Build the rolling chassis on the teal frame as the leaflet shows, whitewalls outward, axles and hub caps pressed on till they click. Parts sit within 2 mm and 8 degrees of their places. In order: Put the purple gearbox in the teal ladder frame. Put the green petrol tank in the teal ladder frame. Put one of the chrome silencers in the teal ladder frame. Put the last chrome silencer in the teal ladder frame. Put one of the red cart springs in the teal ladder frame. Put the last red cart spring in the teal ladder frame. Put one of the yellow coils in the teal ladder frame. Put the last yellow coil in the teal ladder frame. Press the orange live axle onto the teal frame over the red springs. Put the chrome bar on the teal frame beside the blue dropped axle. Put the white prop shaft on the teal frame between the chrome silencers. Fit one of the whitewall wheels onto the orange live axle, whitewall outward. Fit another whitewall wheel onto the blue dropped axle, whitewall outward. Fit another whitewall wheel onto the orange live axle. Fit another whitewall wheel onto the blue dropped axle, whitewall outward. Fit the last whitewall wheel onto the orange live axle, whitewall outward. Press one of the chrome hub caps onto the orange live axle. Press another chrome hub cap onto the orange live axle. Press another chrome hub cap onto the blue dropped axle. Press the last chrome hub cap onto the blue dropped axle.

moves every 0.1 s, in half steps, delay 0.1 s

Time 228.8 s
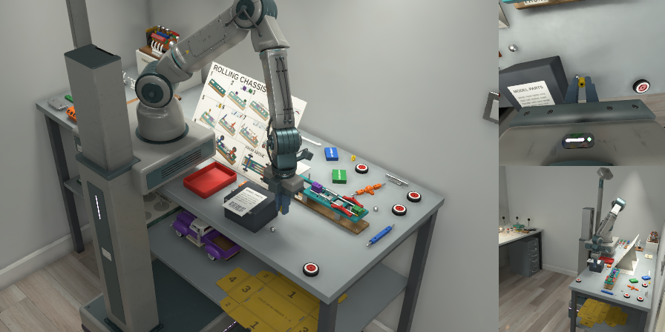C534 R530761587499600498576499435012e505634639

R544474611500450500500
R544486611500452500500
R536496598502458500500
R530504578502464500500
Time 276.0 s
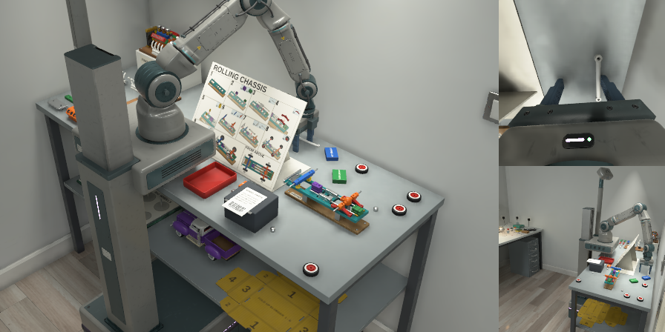C534 R550781694500600499565501576063e506645689

R500500500500500500460
R500500500500500500473
hold
hold
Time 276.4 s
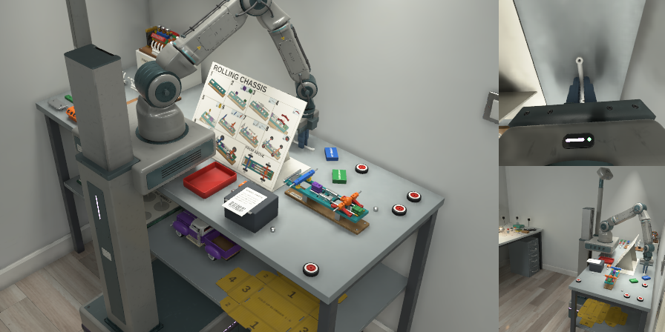C534 R550781694500600499565501576007e506645689

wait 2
R500478500
R500456498500498500500
R498436492496490500500
R499430486492482500500
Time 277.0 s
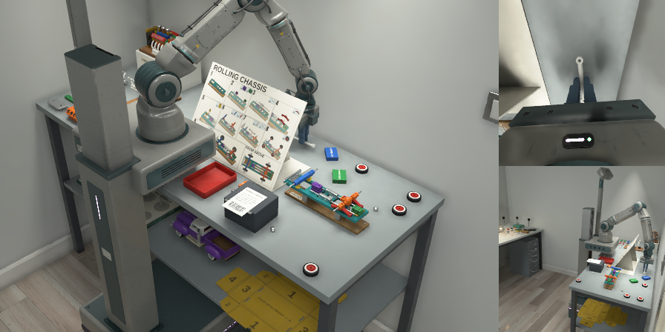C534 R550773693500600498563501577007e502640689

R499426480488476501500
R497428476486472501500
R497428474486474501500
R499426476488480501500
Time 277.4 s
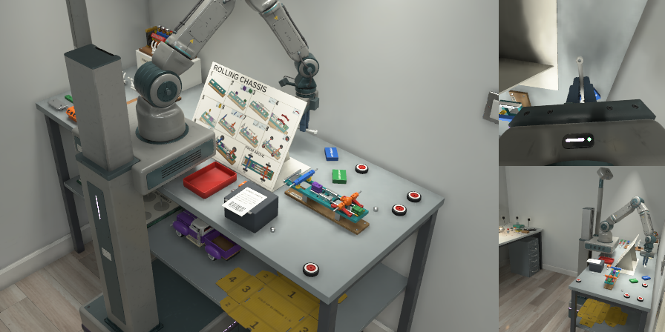C534 R550758688501599489548509587007e493631689

R501422478
R503420478500500500500
R505420478504512500500
R507420480506518498500
